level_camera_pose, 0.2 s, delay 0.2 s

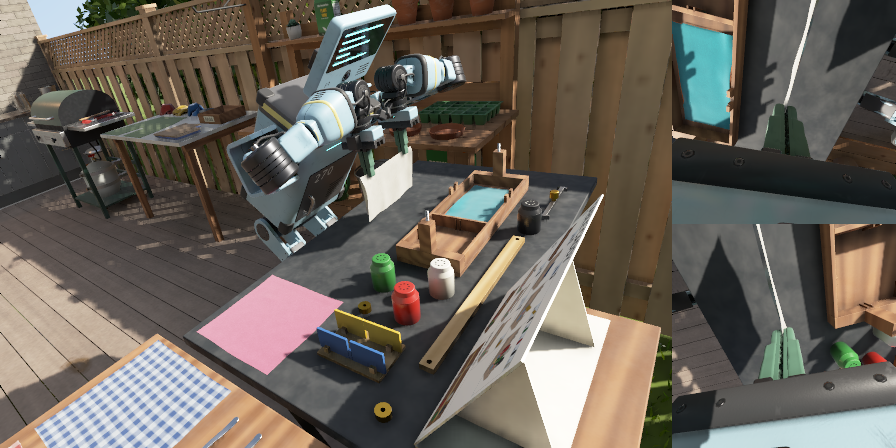R 21 422 1072, 8 100 -6, 78 -10 -62, 2. L 132 422 1205, 7 100 -5, -78 9 62, 2. Base. Camera 1425, -8 47 88, 99 17 0
R505606518508600494578490438002 L533605551507600495422509562002 B500500500

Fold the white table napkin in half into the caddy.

R520605521510599492578487439001 L548605555510599493422512562004
